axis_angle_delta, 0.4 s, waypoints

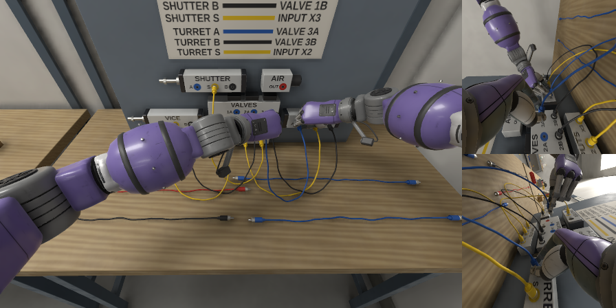R 703 -222 125, 63 16 -76, -1 98 20, 3, tips 18 34 124, 16 60 127, 7 45 63, -10 43 56. L 621 -90 177, 83 -11 -55, -1 98 -20, 2, tips 15 -35 124, 16 -58 126, 7 -45 64, -10 -42 57. Base. Head 0 45. Camera 164 0 527, 71 0 -70, 0 -100 0

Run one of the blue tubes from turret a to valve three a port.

right position: -3.1 -0.6 2.4; rotation: -0.05 0.03 -1.00 0.1; gripper: 1.1; thumb: -0.2 -0.6 0.0; index: -0.2 0.7 -0.1; middle: 0.0 0.1 0.4; ring: 0.0 -0.2 0.5
left position: 0.0 -0.1 0.0; gripper: 0.0; thumb: 0.1 -0.8 -0.2; index: 0.1 0.9 -0.3; middle: 0.0 0.0 -0.1; ring: 0.0 0.0 0.0
base: 0.0 0.0 0.0
